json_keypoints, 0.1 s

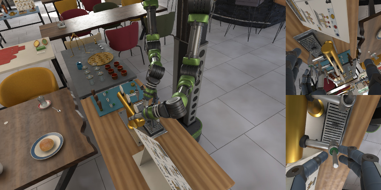R 447 239 215, -4 -1 -100, -98 -22 4, 21, tips 0 -20 146, 12 18 146, -12 18 147. L 584 360 293, 7 -54 -84, 83 -44 35, 126, tips 0 75 146, 12 -74 147, -12 -74 147. Base. Camera 893 893 1003, -39 -65 -66, -82 57 -8
{"right": {"points": [451.9, 239.4, 335.0, 466.8, 243.2, 214.2, 427.0, 234.4, 215.9], "thumb": [0.0, -19.9, 145.8], "index": [11.5, 18.0, 146.5], "middle": [-11.5, 18.0, 146.6]}, "left": {"points": [575.0, 424.2, 394.0, 643.9, 327.6, 318.7, 523.2, 392.1, 267.4], "thumb": [0.0, 75.1, 145.6], "index": [11.5, -73.8, 146.6], "middle": [-11.5, -73.7, 146.8]}, "base": [0.0, 0.0, 0.000]}

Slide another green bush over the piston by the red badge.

{"right": {"points": [452.1, 233.8, 383.1, 467.5, 237.4, 262.4, 427.3, 229.5, 264.0], "thumb": [0.0, -19.4, 145.8], "index": [11.5, 18.2, 146.4], "middle": [-11.5, 17.9, 146.5]}, "left": {"points": [575.0, 423.9, 394.1, 643.8, 327.4, 318.8, 523.2, 391.9, 267.5], "thumb": [0.0, 75.3, 145.1], "index": [11.5, -73.8, 146.5], "middle": [-11.5, -74.5, 146.8]}, "base": [-0.1, 0.0, 0.000]}
